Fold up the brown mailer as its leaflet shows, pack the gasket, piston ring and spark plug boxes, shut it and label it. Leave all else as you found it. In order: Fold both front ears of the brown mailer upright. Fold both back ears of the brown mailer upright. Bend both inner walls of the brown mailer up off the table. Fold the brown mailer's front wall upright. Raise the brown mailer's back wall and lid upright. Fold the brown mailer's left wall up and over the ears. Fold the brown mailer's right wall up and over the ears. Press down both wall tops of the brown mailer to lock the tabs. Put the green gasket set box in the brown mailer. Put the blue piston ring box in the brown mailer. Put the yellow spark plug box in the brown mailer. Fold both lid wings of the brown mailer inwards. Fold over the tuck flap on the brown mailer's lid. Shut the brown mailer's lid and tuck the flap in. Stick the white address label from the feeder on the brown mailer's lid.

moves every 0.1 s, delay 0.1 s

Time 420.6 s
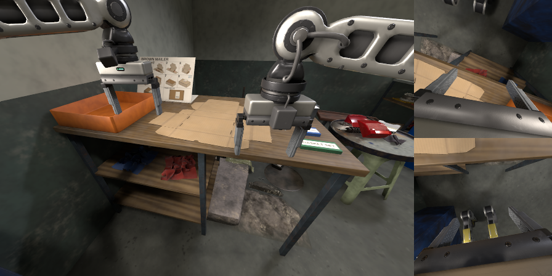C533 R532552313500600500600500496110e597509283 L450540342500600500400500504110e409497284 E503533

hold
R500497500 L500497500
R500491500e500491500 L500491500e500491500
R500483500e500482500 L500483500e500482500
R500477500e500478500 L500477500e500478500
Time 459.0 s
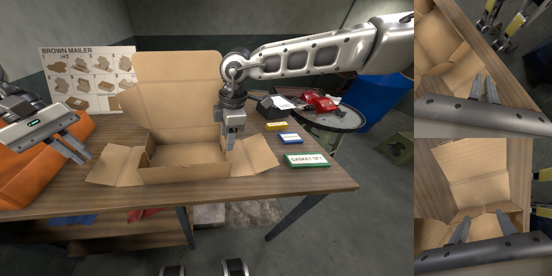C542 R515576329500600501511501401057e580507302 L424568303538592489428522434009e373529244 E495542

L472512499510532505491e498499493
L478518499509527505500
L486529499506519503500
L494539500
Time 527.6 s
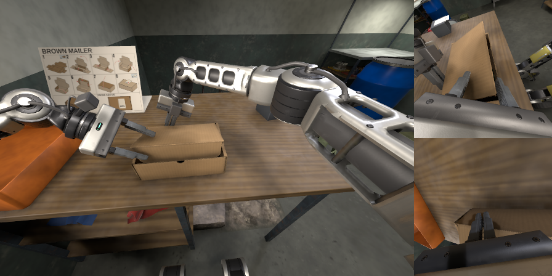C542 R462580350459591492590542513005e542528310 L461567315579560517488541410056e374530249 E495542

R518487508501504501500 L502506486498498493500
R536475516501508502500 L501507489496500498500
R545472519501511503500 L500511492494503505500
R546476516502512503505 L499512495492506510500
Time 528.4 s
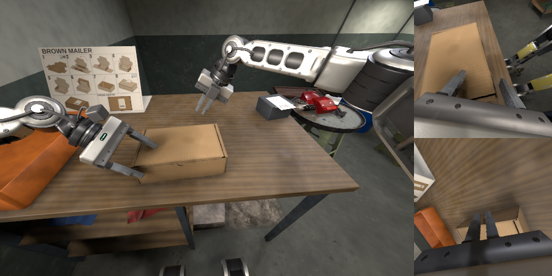C542 R495566359453588511587548487013e573521308 L461575308573568502478527406076e375530251 E495542

R555495504502517504500e548495477 L500507500
R555495504503517504504 L500502500
R556496504502517503500 L500490501
R556496504502517503504 L498478503498499501486
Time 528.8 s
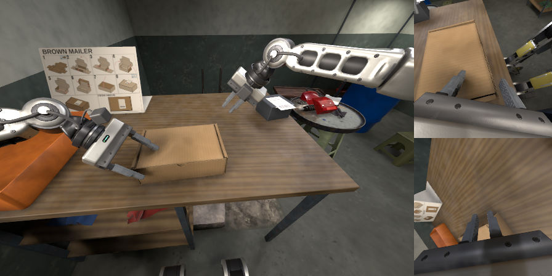C542 R520564361453584527577554467021e596520298 L461576308573568501477526406075e375531252 E495542

R556495504503517504500 L492474512496494504500
R556495504503517504504 L486478522493489509470
R556495505502517503500 L481483530491485512500e509481516
R557495504502516503504e522502471 L478486533489483512483e512480519
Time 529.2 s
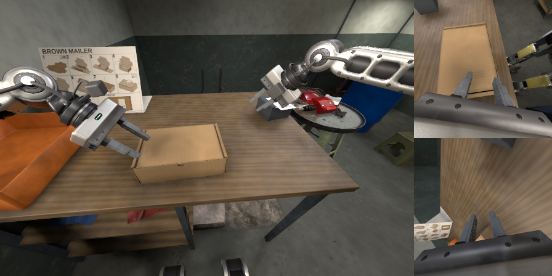C542 R545562363457580543563560451029e611523284 L456566315566575504487517402045e376527254 E495542

R557495504502517503500 L476487535489482513500e514481521
R556496504503517504503 L477488532490483513500e515481520
R551499505503517504500 L486492519494490508500
R544503507502516503500 L496497506
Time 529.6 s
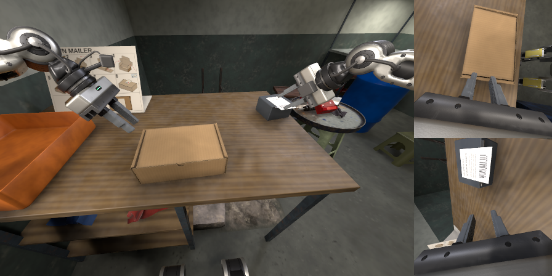C542 R570560365466575556544566439036e620524272 L446560329550586505510500401028e382518263 E495542

R533511512502514502500
R524520516502513502500 L500501500500500500500
R519524518502513503500
R515523516502512503500
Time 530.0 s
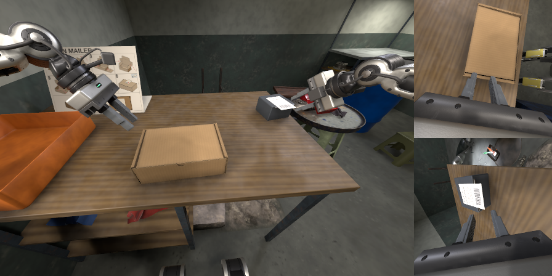C542 R584566371476572564528569433036e623527268 L446560329549587505511500401028e383517264 E495542

R509514509502507501500
R503505503
R500500500500501500500 L500500500
hold
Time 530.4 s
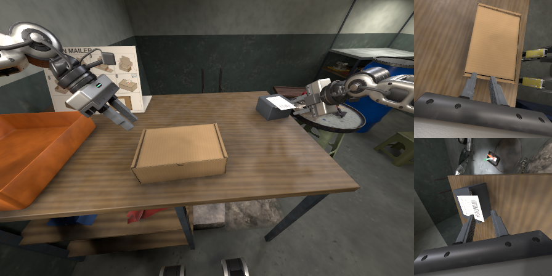C542 R587571375480571568520571432036e622529269 L446560329549587505511500401028e383517264 E495542

hold
R497508509
R495515518
R494514522
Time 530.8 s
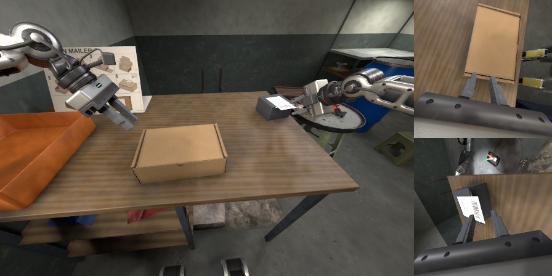C542 R586573378480571568520571432036e621529271 L446560329549587505511500401028e383517264 E495542

R494507521500500500491
R495499516
R497493510500501500466
R499489504
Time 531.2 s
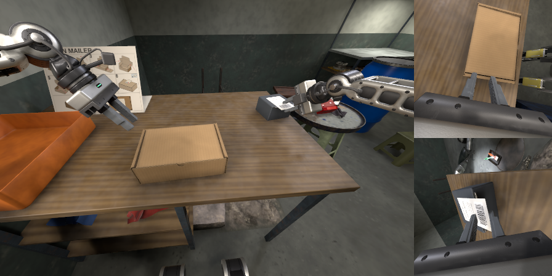C542 R584576385480572567520570431015e616529279 L446560329549587505511500401028e383517264 E495542

R500494502
R501499500
R500498500
R499490500e499494501
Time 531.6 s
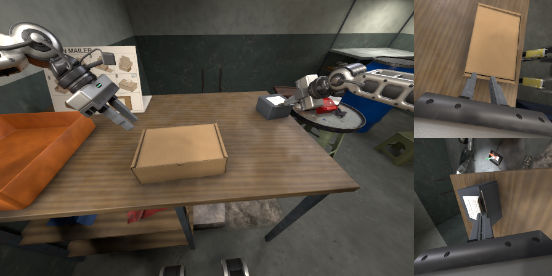C542 R584572386481571568519570432000e616528280 L446560329549587505511500401028e383517264 E495542

R500481501e499490500
R500473499
R501467496
R502463490
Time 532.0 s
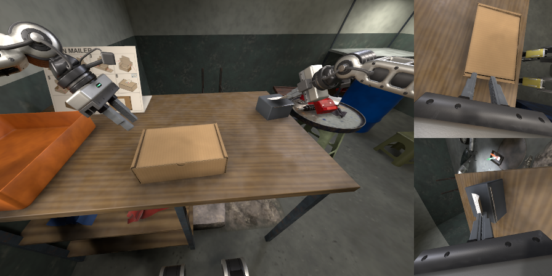C542 R584562386481571568519570432000e616525280 L446560329549587505511500401028e383517264 E495542

R501462483
R489469477
R473481474500501500500
R459491474
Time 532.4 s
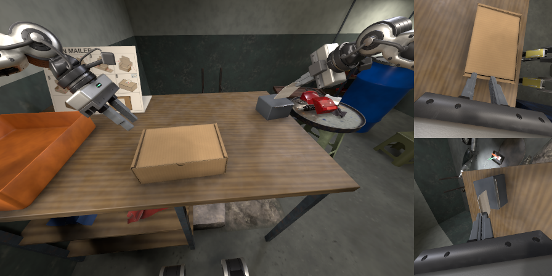C542 R581548377481571568519571432000e618521275 L446560329549587505511500401028e383517264 E495542

R451497475501502500500
R448500475e495492506
R447500474500502500500e492489510
R447500474500502500500e489489514
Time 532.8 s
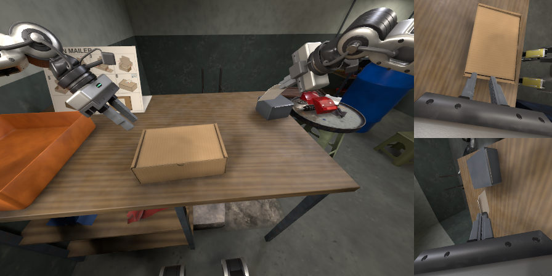C542 R559546366483570569518571432000e618519275 L446560329549587505511500401028e383517264 E495542

R448500475500502501500e484488518
R448499475e480486521
R448500475500501500500e475485524
R448500475501502500500e469483526
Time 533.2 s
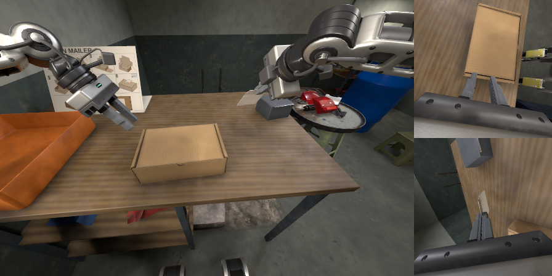C542 R536546354485570570516572432000e611514283 L446560329549587505511500401028e383517264 E495542

R448500474e463483526
R447499474500502501500e458482525
R448499475e454482523
R448500475500502500500
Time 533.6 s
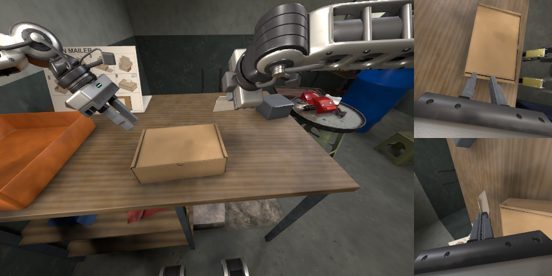C542 R513546342486569571513572432000e595505294 L446560329549587505511500401028e383517264 E495542

R448500474
R448501474501501500500
R451503476501502500500
R466510484
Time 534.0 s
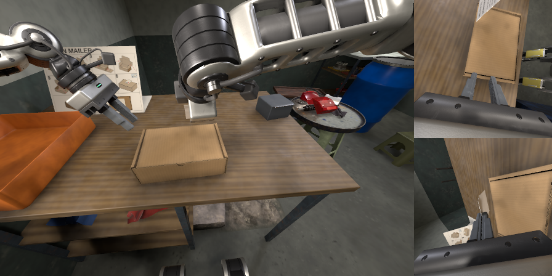C542 R490546331489568572512573433000e570499302 L446560329549587505511500401028e383517264 E495542

R483517492
R495513497
hold
hold
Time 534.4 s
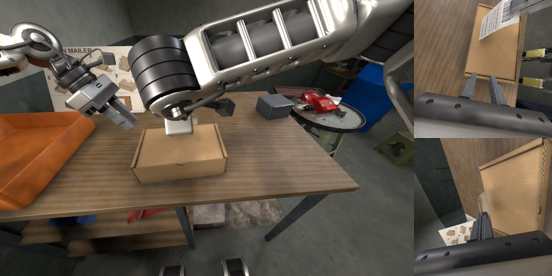C542 R483551327489568572511573433000e558500304 L446560329549587505511500401028e383517264 E495542

hold
R500508500 L510502501500499500500
R500517499 L519503501501499500500
R501519495 L522504500501499500500
